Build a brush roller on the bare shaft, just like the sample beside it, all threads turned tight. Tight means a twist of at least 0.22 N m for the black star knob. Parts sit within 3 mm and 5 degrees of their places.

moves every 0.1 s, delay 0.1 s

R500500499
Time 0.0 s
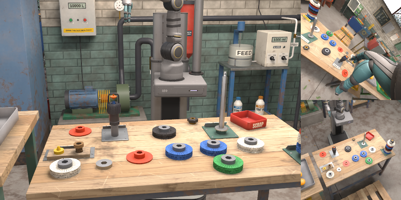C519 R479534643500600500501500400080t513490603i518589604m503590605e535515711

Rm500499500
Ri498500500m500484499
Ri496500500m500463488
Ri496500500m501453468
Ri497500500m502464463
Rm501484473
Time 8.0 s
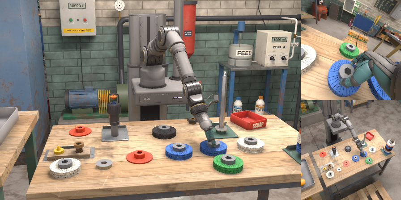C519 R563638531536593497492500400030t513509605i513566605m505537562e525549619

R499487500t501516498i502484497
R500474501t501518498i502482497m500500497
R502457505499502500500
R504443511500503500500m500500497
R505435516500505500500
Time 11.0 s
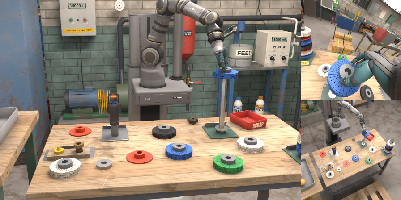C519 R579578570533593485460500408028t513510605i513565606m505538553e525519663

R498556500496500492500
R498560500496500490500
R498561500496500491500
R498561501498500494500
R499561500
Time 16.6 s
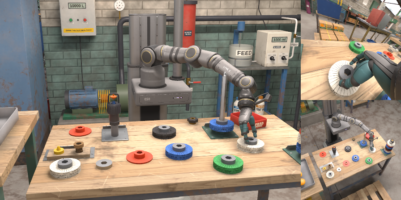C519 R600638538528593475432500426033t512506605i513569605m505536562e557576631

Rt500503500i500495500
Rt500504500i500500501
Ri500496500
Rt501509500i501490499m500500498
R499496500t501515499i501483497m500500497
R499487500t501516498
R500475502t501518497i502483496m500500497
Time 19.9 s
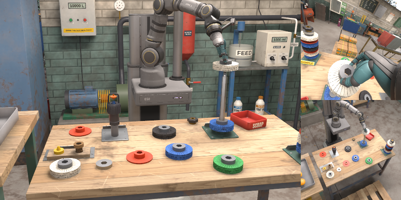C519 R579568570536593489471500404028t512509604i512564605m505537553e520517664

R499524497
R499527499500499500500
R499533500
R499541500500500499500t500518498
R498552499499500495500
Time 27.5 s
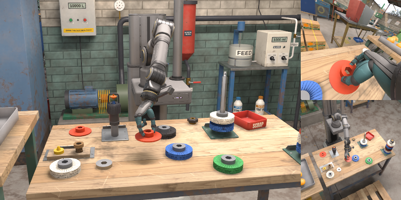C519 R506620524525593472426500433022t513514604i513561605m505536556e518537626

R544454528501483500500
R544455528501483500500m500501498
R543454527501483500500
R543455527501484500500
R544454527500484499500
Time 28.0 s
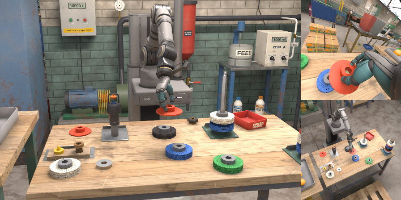C519 R525600536530593479445500417022t513514604i513561605m505537553e515524641

R544454527500484499500
R543454527500483499500
R543454527501483500500
R543455527501483500500
R545458528501483500500
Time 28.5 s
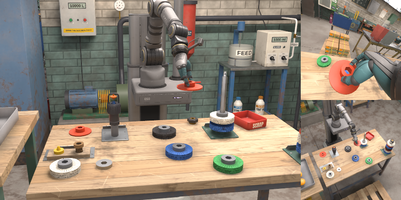C519 R544580548534593488467500406022t513514604i513561605m505537553e512519654

R549466530500482500500
R552476532500482500500
R555489534500482499500
R554499534501483499500
R546506529501485499500
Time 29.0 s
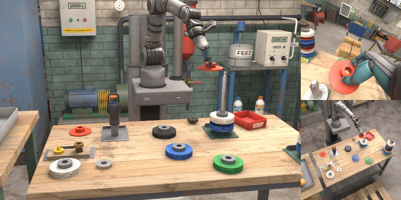C519 R567569562537593497493500400022t513514604i513561605m505537553e513517659

R535508521500489500500
R519506512500494500500
hold
R501500501t503517497
hold
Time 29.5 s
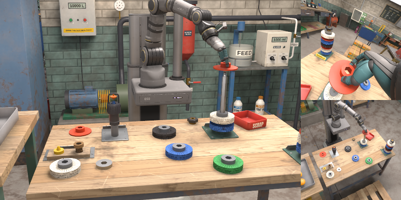C519 R579571570536593502505500400022t513514604i513561605m505537553e514517660

hold
hold
hold
R498500499
hold
hold
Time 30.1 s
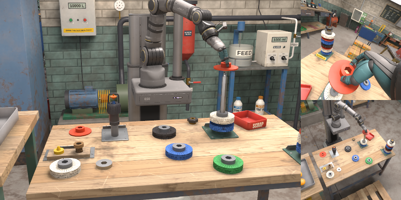C519 R579571570537593502505500400022t514514605i513561605m505537553e514517660

hold
R498506499
R498514499500499500500
R498521499
R499524500
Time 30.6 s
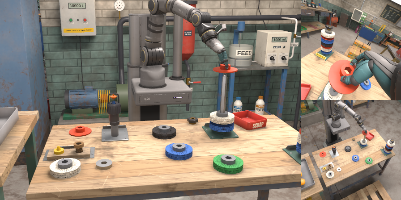C519 R578575570537593502506500400022t514514605i513561605m505537553e514517659

R499526500
R499531500500500499500
R499540499501500495500t500517497
R498549499501500491500
R497555499501500490500
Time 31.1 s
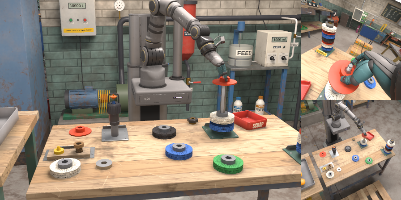C519 R578590570541591503506501400022t514514605i513561605m505537553e515518655

R497556499500500491500
R497556499500500494500
R498552500
R498542500
R499531500t500514497i501488497
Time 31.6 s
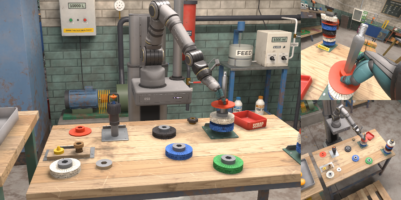C519 R578613570549587503506500400022t514514605i513560605m505537553e516523643

R499517499500500501500t500505499i500496499
R499507499500500502500t500499500i500501500
Rt500499500i500501500
R499499500500500502500t500498500i500502500
Rt500498500i500502500
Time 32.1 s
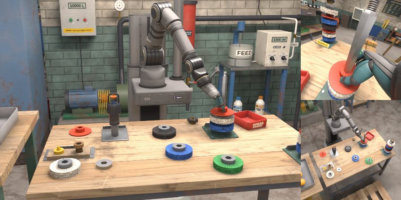C519 R578618570547588503506500400026t515511605i513563605m505537553e518525641

Rt499495500i500506500m500500501
Ri500507500m500499505
Rt499498500m500500505
Rt499500500m500500505
R500500500t499501500m500500505
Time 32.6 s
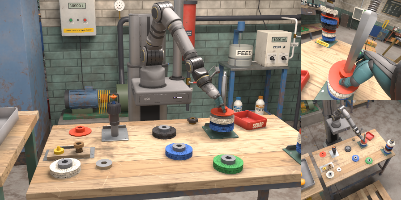C519 R578618570546589503506500400033t514507605i513570605m505537558e518525642

R501500500
Rm500500503
R500499500
hold
hold
R494491500t500495500i500506500
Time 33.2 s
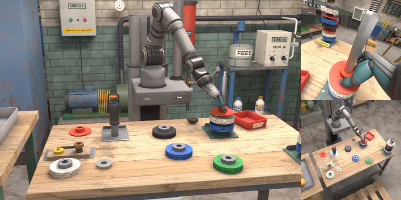C519 R578618570546589503506500400032t513508605i513570605m505537562e519525642

R486484499500501500500t500494500
R470483499500504501500i500505500
R456492498500507502500
R446506499500510504500
R442517499500511505500
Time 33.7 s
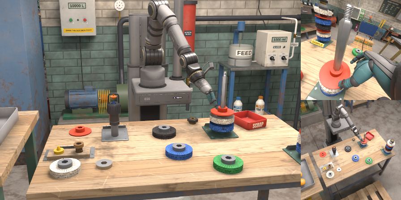C519 R565614569545590500499500400041t513502605i513576605m505537562e513521647

R441522499501512505500
R439522499501513505500
R438519498501513505500
R438517499501513506500
R438516499501512506500
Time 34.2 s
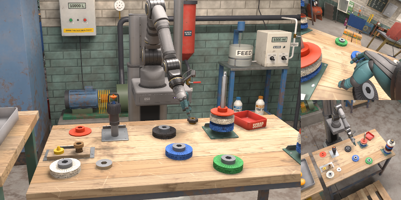C519 R539623569537593493480500402042t513502605i513576605m505537562e509521647

R441514499501512505500
R450512499501510504500
R462509499501508503500
R478505500
hold
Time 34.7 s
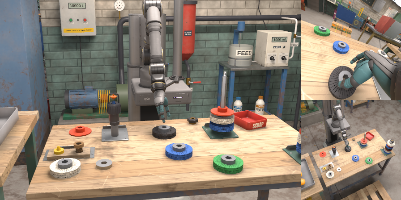C519 R519628569530595490467500406042t513502605i513576605m505537562e506521646

R497500500
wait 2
R500509499
R501519499t500502500i500497500
R501527500t500504500i500495500
R501527500t500504500
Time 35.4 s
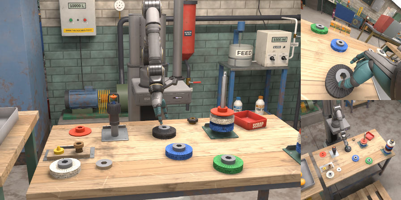C519 R518632568530595490467500406040t513503605i513575605m505537562e506524641

R500519500t500504500i500495500
Rt500503500i500495500
Rt500503500i500495500
Rt500503500i500495500
Rt500504500i500495500
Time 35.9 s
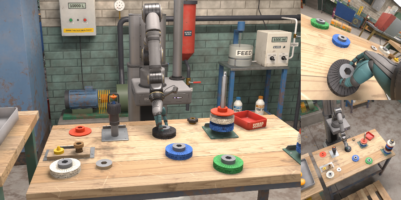C519 R518638569530595490467500406031t513508605i513567605m505537562e506526637

Rt500501500i500499500
Rt500507500i500493499m500500499
R499497500t501513499i501487498m500500497
R500487500t501517498i502484497
R502474500m500500497
R508457499500497500500t501518497i502483496m500500497
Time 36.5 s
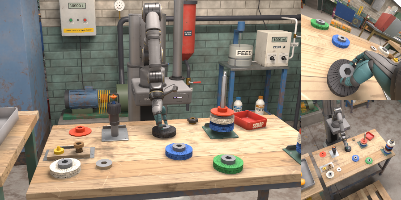C519 R518634569530595490467500406028t513510605i514565605m505537559e506524640

R514445500500495500500
R522438500500492500500m500500497
R527437500500491500500i501483497
R530438500500490500500
R532438499500489500500m500500498
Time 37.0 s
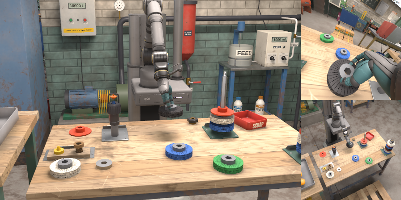C519 R527609569531595492477500403028t513510604i514565605m505537555e507517659

R533439500500489500500
R534438499500489500500
R533439500500489500500m500501498
R533439499500489499500
R533439500500489499500
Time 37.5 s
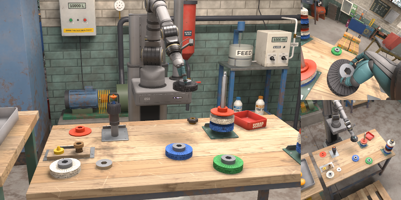C519 R542582569531595498493500400028t513510604i513565605m505538553e509515669

R535441499500489500500
R542452500500489500500
R551467500501488500500
R559487500501488499500
R562502500500489499500
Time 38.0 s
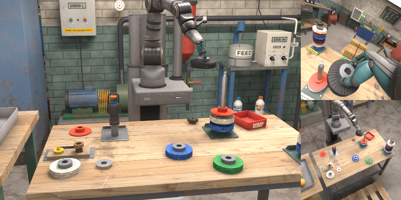C519 R562564569531595504510501401028t513510604i513565605m505538552e510516665

R555511500500491499500
R542511500499493499500e502506476
R524507500
hold
R501500500500499500500
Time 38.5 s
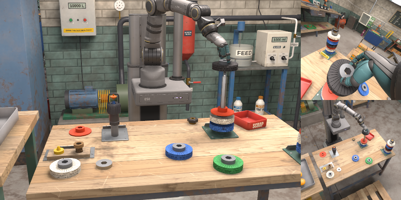C519 R579567570531595506520500402028t513510604i513565605m505538552e511518656

hold
hold
R499507499500501500500
R499515500
R499522500
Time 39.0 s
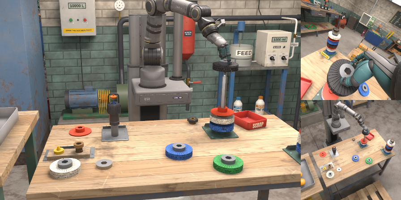C519 R579569570531595506520500402028t513510604i513565605m505538552e511518656

R499526500
R499532500
R499539500500500499500
R498547500501500494500
R497553499502500489500
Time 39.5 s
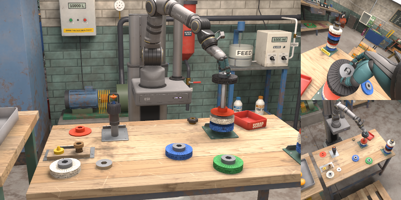C519 R579584570532594506520500402028t513510604i513565605m505538552e511519653

R496557499503500486500
R496555499503500486500
R497546499
R498533499t501513499i500487498
R499519500500500500500t500504500i500495500
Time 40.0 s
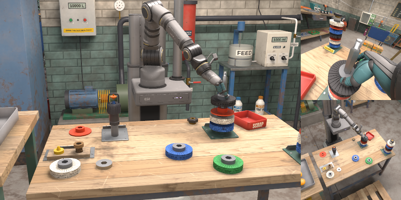C519 R578606570547588510520500402028t513510604i513565606m505538552e507524642

R499508499500500502500t500499500i500501500
Rt500499500i501501500
Rt499499500i500502500
Rt499498500i500502500
Rt499495500i500507500m500500502
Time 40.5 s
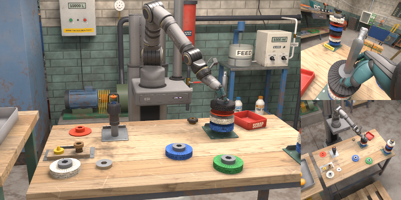C519 R578608570546588510520500402032t513507605i513568606m505538552e508524641

R500499500t500495500m500499505
Rt500498500
R499498500t500498500i499504500m500500505
R493490499m500500505
R485482497499502500500
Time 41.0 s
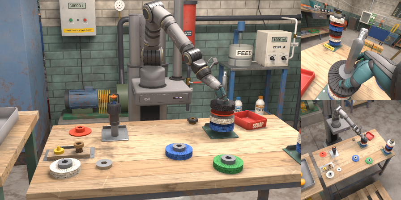C519 R578608570546588510520500402041t513503605i513576606m505537559e508524641

R468480493499505501500m500499503
R453487489500509501500
R441501487500512502500m500500501
R438514484500514502500
R441523480500516503500
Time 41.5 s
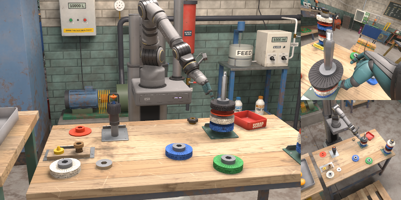C519 R558604565545589503507500400041t513502605i513576606m505537562e501521647

R445527474500517503500
R452528465500518504500
R458528457500518504500
R466528450501518504500
R472527445501518503500
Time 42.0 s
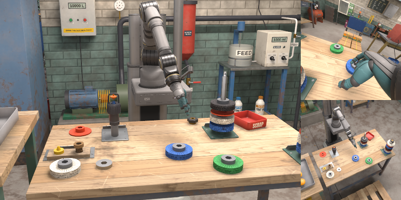C519 R538616549540591493481500402041t513502605i513576606m505537562e505526638

R479527442501518503500
R484525441500517503500
R489521449500514503500
R493515461499510502500
R497508477499506502500
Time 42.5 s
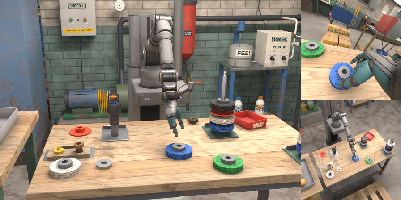C519 R530627526534593486459501409041t513502605i513576606m505537562e518540623

R499503490
hold
R500500500
hold
R500501500
R500509500
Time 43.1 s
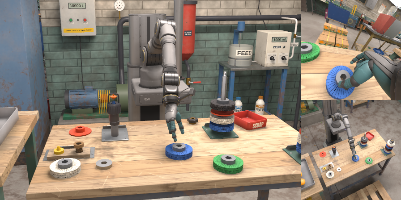C519 R530628524532593484457500410041t513502605i513576606m505537562e521543622

R500519500t500502500
R500527500t500504500i500497500
R500527500
R500519500t500504500
R500509500t500503500i500498500
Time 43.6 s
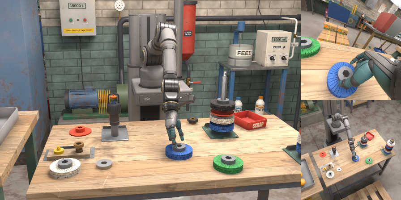C519 R530636524532593484457500410037t513505605i513574606m505537562e521548619

Rt500503500i500498500
Rt500503500i500498500
Rt500504500i500497500
hold
Rt500504500i500497500
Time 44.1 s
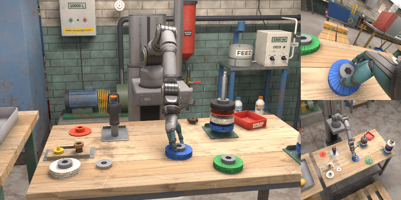C519 R530638524532593484457499410030t513511605i513570606m505537562e521548619

Rt500504500i500497500
Rt500499500i500496500
Rt500504499i500496499
R500496500t500511499i501490499m500500497
R500487501t501518497i501486498
R502474502500499500500t501516498
R507458507500497500500t501518497i501483497m500500497
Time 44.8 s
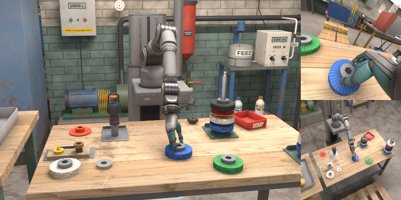C519 R530636524532593484457499410027t513513604i513568605m505537560e521546620

R514447514501495500500
R521442521501492500500i502483497m500500497
R526442526501490500500m500500497
R529444529500489500500
R530444529500489500500
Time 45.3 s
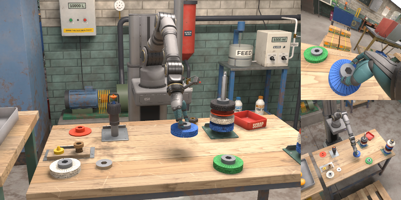C519 R538613531534593488466500406026t513513604i513567605m505537556e520531633

R530444529500489500500m500500498
R529444528501489500500
R528443527501488500500
R527442526501488500500
R525440524500488499500
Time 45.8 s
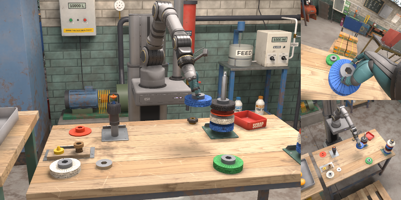C519 R551589544535593494482500402026t513513604i513567605m505537553e517522647

R525440524500489499500
R528446527500488500500
R534457533500487500500
R541476539500486500500
R544491542501487500500
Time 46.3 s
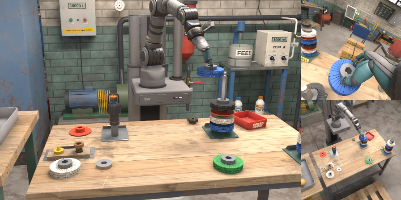C519 R564566557536593500501500400026t512513604i513567605m505537553e515518656

R539503537501489500500
R530507528500492500500
R517506516
R507503507
hold
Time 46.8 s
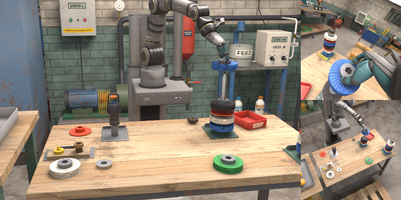C519 R578567570535593504514500401026t512513604i513567605m505537553e515517660

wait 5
R499500499
hold
hold
R499507501
R500515502
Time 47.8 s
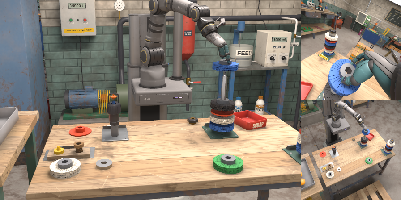C519 R578567570535593505514500401026t512513604i513567605m505537553e515517660

R500523502
R500527500
R499534500
R499541500500500499500
R499550500501500495500
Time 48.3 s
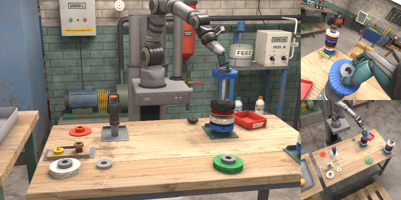C519 R579579571536593505514500401026t513513604i513567605m505537553e516518659

R499555499502500490500
R497549499502500489500
R497536499501501491500t502513498i501487499m500501499
R498520499500501496500t501505500i500496500m500501500
R499508500500500500500t500499500i500501500m500499500
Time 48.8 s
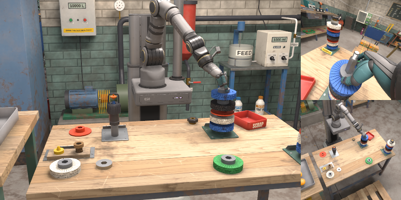C519 R579599571546588506513500401027t513513604i513568605m505537553e515520651

Ri500501500m500499501
Rt499498500i500502500
Rt499498500i500502500
Rt499493500i500505500m500500501
Rt500494500m500500504
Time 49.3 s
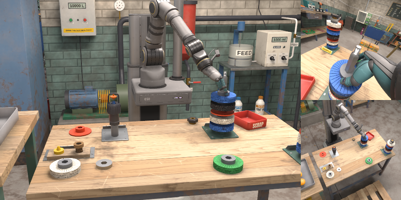C519 R578600571546589506514500401033t512509605i512572605m505537554e516520651

Ri500502500m500500505
R498498499t501500500i500499500m500500505
R493490499m500500505
R486479498500501500500t500501500
R471468499500504500500
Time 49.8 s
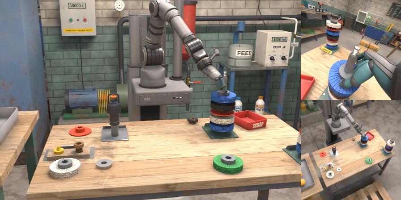C519 R577597570546589506513500401036t513506605i512573605m505536561e515519653

R457463499500507501500
R443466501500510501500
R437472502500512502500
R434477503500514502500
R433478503500515502500
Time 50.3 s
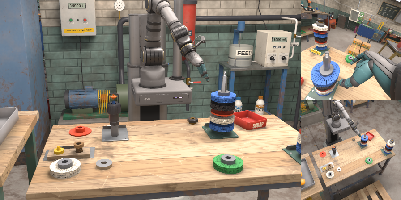C519 R554583571545589499499499400036t513506605i512573605m505536562e509516668

R433478503501515501500
R433478502501514501500
R434479502501514501500
R434479502501514502500
R434479503501515502500
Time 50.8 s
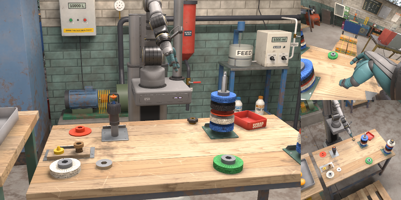C519 R525574572542590490477500403036t513506605i512573605m505536562e506515679

R433478502501515502500
R433479502500515502500
R433481502500515502500
R433486503501516502500
R432492503501516502500
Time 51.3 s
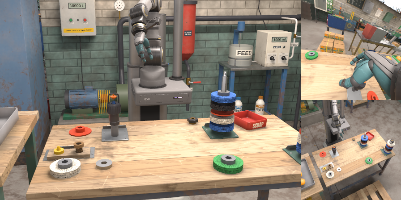C519 R496565573537591482456500410036t513506605i512573605m505536562e506516682

R432502502501517502500
R433512502501518502500
R437525502501519502500
R442535502501518501500
R450545502502517501500
